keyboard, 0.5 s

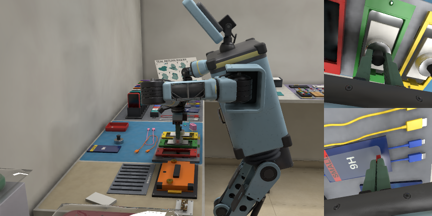R 173 592 2313, -1 100 0, 99 1 -12, 1. L 68 567 1534, 0 100 0, 9 0 100, 21. Base. Camera 1486, -1 27 96, 100 2 0

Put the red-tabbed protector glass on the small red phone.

R> r16 z2 L> a3 r13 s4 q2 z16
